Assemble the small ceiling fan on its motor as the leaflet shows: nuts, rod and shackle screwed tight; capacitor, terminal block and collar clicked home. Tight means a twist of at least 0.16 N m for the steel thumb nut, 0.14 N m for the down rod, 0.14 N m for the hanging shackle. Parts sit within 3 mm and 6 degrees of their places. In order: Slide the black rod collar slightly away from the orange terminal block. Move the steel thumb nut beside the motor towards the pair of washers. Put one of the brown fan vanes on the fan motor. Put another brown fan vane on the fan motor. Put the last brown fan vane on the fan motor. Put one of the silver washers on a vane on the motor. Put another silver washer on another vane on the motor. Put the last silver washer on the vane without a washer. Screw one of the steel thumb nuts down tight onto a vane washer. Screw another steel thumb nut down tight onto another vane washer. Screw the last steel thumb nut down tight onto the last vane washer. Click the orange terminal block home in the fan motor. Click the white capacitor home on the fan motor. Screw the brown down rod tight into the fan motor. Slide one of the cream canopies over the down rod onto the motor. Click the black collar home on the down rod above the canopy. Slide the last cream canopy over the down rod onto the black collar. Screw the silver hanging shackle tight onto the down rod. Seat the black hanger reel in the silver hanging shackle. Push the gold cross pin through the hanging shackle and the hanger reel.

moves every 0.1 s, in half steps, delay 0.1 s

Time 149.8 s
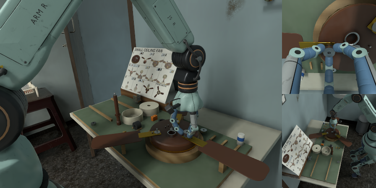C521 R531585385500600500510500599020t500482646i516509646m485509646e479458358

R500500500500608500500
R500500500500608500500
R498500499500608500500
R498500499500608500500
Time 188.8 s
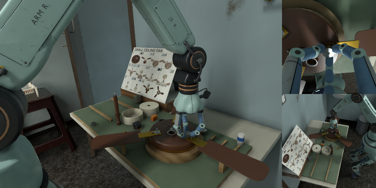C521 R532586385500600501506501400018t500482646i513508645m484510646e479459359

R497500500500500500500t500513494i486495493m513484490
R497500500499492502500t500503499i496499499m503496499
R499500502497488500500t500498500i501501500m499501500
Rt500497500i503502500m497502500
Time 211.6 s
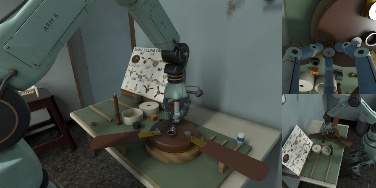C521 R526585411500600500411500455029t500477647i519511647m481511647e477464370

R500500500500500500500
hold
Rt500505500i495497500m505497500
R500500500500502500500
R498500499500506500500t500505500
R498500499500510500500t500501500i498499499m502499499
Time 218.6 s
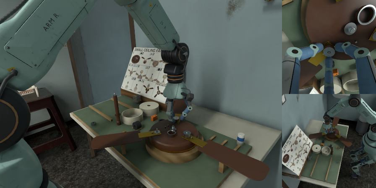C521 R526585411500600500400500493029t500478646i519512647m480511647e477464370

R500500500500436500500
R500500500500476500500
hold
hold
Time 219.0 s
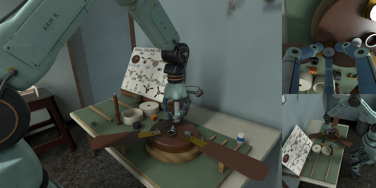C521 R526585411500600500411500455029t500478646i519512647m480511647e477464370

R500500500500504500500t500504500i495497500m505497500
R500500500500506500500
R500500500500510500500t500504500i495497500m505497500
R500500500500518500500t500499500i499499499
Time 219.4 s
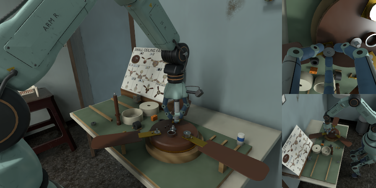C521 R526585411500600500410500457023t500480647i516510647m483510647e477464370

R500500500500552500500t500503498i495497497m505497497
R500502500500590500500t500507497i491495495m509495495
R500500500498608499500t500510496i488494494m511492493
R500500500498610499500
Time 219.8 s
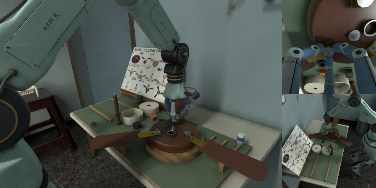C521 R526585411500600500400500504020t500481646i516508646m485510647e477464370

R502500501500608500500t500508497m510491494
R500500500500612500500i489495495
R500500500500610500500m509491495
R500500500500610500500i488496495m507489495
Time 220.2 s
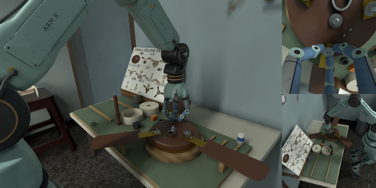C521 R526585412500600500435500576020t500481646i515508646m486511646e477464370

R501500498500610500500
R501500498497610500500
R500500500497610500500
R500500500500610500500
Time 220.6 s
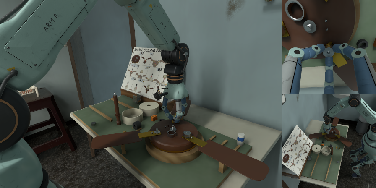C521 R526585412500600499511501599020t500481646i514509646m484509646e477464370

R501500498501610498500
R501500498500610500500
R500500500500610500500
R500500497498610499500
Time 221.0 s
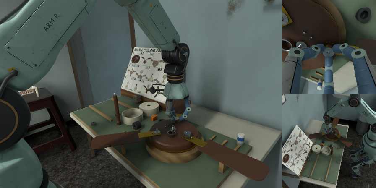C521 R526586412500600500581500559020t500481646i514509646m484509646e477464370

R498500499498610499500
R498500499500610500500i490497495m510490494
R498500499500610500500
R498500499500612500500
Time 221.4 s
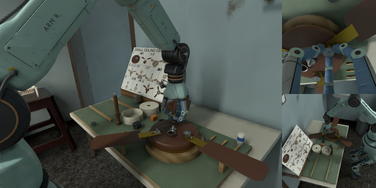C521 R526585412500600500596500471020t500481646i514509646m484509647e477464370

R498500499498612499500
R498500499498610499500
R497500500500610500500
R497500500500610500500
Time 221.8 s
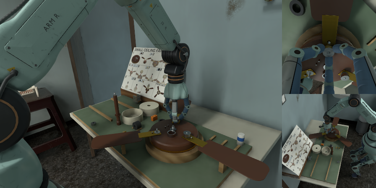C521 R526586411500600500552500415020t500481646i514509646m484509647e477464370

R497500500500608500500
R497500500500610500500
R499500502498610499500
R499500502497604500500
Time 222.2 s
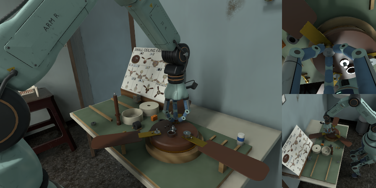C521 R526586411500600501464501407020t500481646i515509646m484509647e477464370

R499500502500564500500
R499500502500522500500
hold
hold
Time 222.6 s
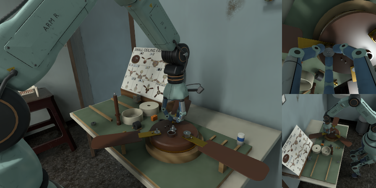C521 R526586411500600500439500421020t500481646i515509646m484509646e477464370

R499500502500488500500t500506497i493497497m507492495
R499500502500472500500t500502499i497499499m503497499
R499500502500438500500t500499500i501500500m499501500
R499500502500406500500t500497500i503501500m498502500
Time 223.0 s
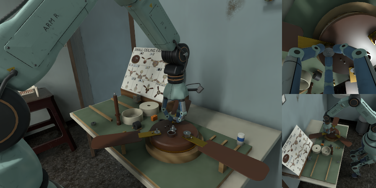C521 R526586411500600500451500413021t500480646i515510646m483509647e477464370

R500500500502392501500
R500500500502392501500
R500500500500392500500m499501500
R500500500500390500500i502500500m499501500
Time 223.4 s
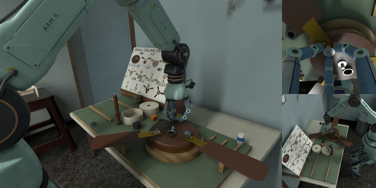C521 R526586411500600500537500407026t500478646i517511646m481510647e477464370

R500500500500390500500
R500500500500390500500
R500500500500390503500
R500500500500392503500
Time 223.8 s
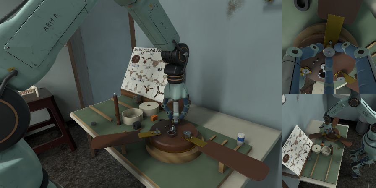C521 R526586411500600500589500455028t500478646i519511646m481511647e477464370

R500500500500392500500
R500500500500392500500
R500500500502390501500
R500500500502390501500
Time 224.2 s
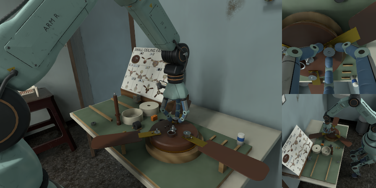C521 R526586411500600500594500534028t500478646i520511646m481511647e477464370

R500500500500392500500
R500500500500390500500
R500500500500390500500
R500500500500392500500
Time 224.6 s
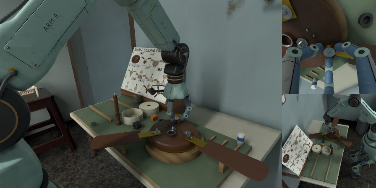C521 R526586411500600500529500596028t500478646i519511646m481511647e477464370

R500500500500392500500
R500500500499390502500
R500500500499390502500
R500500500502392501500
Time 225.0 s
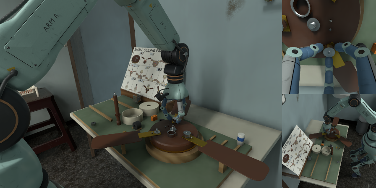C521 R526586411500600499459501591028t500478646i519511646m481511647e477464370

R500500500502392501500
R500500500500390500500
R500500500500390500500
R500500500502390501500
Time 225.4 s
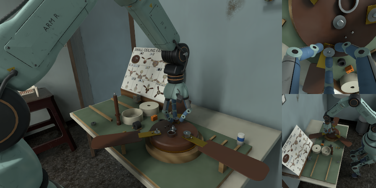C521 R526586411500600500405500532029t500478646i519511646m480511647e477464370

R500500500502392501500
R500500500500398500500
R500500500500436500500
R500500500500476500500
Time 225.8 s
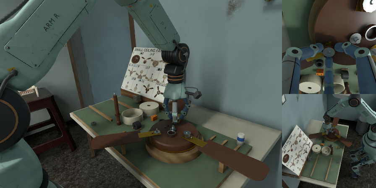C521 R526586411500600500409500459029t500478646i519511646m480511647e477464370

hold
hold
R500500500500504500500t500504500i496498500m504497500
R499500502500506500500
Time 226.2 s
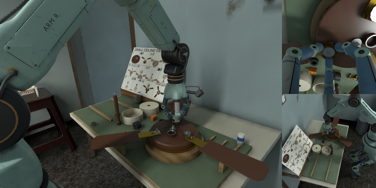C521 R526586411500600500411500455028t500478646i519511646m480511647e477464370

R499500502500508500500t500504500m504497500
R500500500500518500500t500499500i496498500m505498500
R500500500500554500500t500502499i497498498m503498498
R500500500500590500500t500507497i492496496m508495495
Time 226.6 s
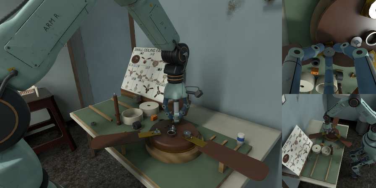C521 R526586411500600500406500467023t500480647i517509647m484510647e477464370

R500500500498608499500t500511495i487494493m512491492
R500500500498612499500t500511495i486494493m513491492
R500500500500610500500m512490493
R500498500500610500500
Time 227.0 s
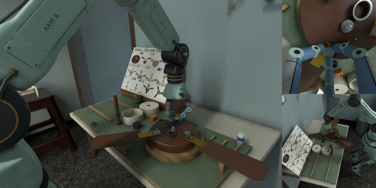C521 R526586411500600500410500544020t500481646i515508646m485510646e477464370

R500498500498612499500
R500500500498612499500t500509496i490496495m507488495
R501500498500610500500i489496495m507488495
R501500498500612500500t500510496i488496494m507487495
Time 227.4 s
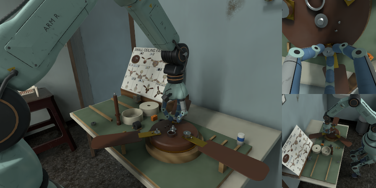C521 R526586412500600500482500598019t500481646i515508646m487511645e477464370

R500500500498612499500i487495494m508487494
R500500500498610499500
R500500497500610500500t500511495i489494494m510488493
R500500497500610500500
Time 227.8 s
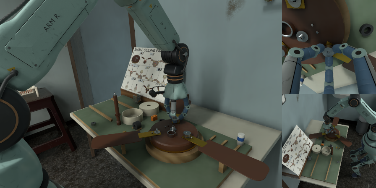C521 R526586412500600500552500585019t500481646i514509646m484509646e477464370

R500500497500610500500
R498498499500608500500
R498498499500592500500
R498500499500576500500i489497495m510487493
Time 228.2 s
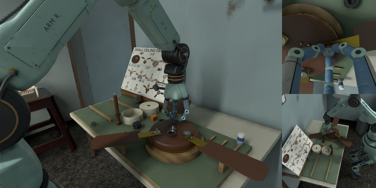C521 R526586412500600500597500522019t500481646i514507645m484509646e477464370

R498500499500566500500
R498500499500566500500
R498500499500566500500
R498500499499566502500
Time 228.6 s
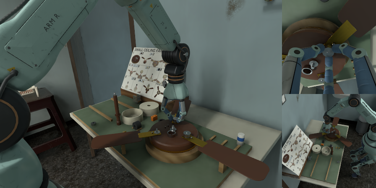C521 R526586412500600501596500472019t500481646i514508645m484509646e477464370

R497500500499564502500
R497500500498564499500
R497498500498564499500
R497498500500566500500
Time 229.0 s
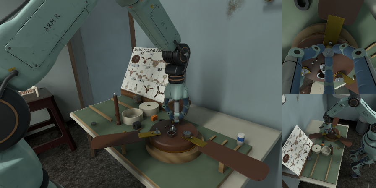C521 R526586411500600500572500430019t500481646i514509645m484509646e477464370

R497500500500566500500
R497500500500564500500
R497500500500564500500
R499498502500566500500
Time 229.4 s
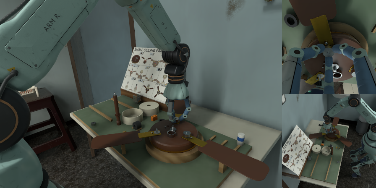C521 R526586411500600500531500405019t500481646i514509645m484509646e477464370

R499498502498566499500
R497500503500564497500t500511495i491495496m511487493
R499500502501564498500
R499500502500562500500
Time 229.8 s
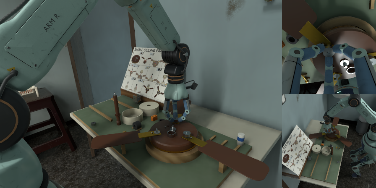C521 R526586411500600500482500402020t500481646i515510646m484509646e477464370

R500500500500548500500
R500500500500532500500
R502500501500524500500
R500500503497522500500
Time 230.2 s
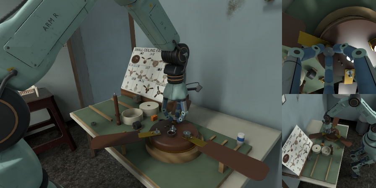C521 R526586411500600501452501412020t500481646i515509646m484509646e477464370

R500500503497520500500
R502500501500520500500
R500500500500512500500
R500500500500504500500
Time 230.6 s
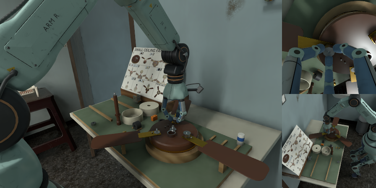C521 R526586411500600500440500420020t500481646i515509646m484509646e477464370

R500500503
hold
R500500503500498500500t500508496i493496496m509491494
R500500503500490500500t500503499i497498499m503497499
R500500500500474500500t500499500i501500500m499500500
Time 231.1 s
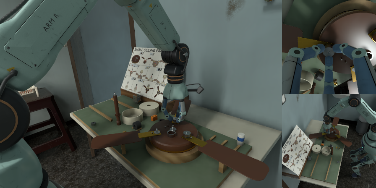C521 R526586411500600500441500419020t500481646i515509646m484509647e477464370

R500500500500442500500t500497500i503501500m497501500
R500500500500414500500i502501500
R500500500500402500500
R500500500502400501500
